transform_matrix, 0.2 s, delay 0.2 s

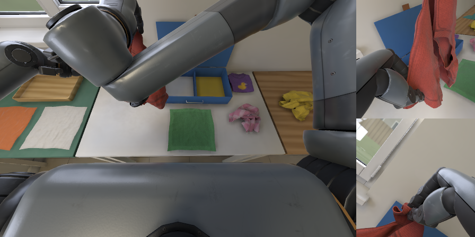R 473 130 449, 65 0 -76, 76 1 65, 0, tips 15 37 124, 24 50 125, 6 51 126, -13 47 121. L 442 248 265, -17 -42 -89, -84 54 -10, 0, tips 16 -37 125, 24 -51 125, 6 -49 126, -13 -47 121. Base. Head 0 63. Camera 114 0 626, 45 0 -89, 0 -100 0
right matrix: -0.009 0.764 0.645 0.473 1.000 0.009 0.003 0.130 -0.004 0.645 -0.764 0.449; gripper: 0.000; thumb: 0.015 0.037 0.124; index: 0.024 0.050 0.125; middle: 0.006 0.051 0.126; ring: -0.013 0.047 0.121
left matrix: -0.523 -0.836 -0.167 0.442 -0.727 0.540 -0.424 0.248 0.444 -0.100 -0.890 0.265; gripper: 0.000; thumb: 0.016 -0.037 0.125; index: 0.024 -0.051 0.125; middle: 0.006 -0.049 0.126; ring: -0.013 -0.047 0.121
base: 0.000 0.000 0.000
head: -0.002 1.099

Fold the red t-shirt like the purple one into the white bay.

right matrix: -0.008 0.769 0.639 0.479 1.000 0.009 0.003 0.139 -0.004 0.639 -0.769 0.442; thumb: 0.021 0.072 0.108; index: 0.022 0.029 0.115; middle: 0.006 0.039 0.120; ring: -0.012 0.047 0.121
left matrix: -0.455 -0.891 -0.010 0.450 -0.831 0.428 -0.355 0.291 0.320 -0.152 -0.935 0.280; thumb: 0.022 -0.072 0.108; index: 0.022 -0.030 0.115; middle: 0.006 -0.038 0.119
base: 0.000 0.000 -0.001
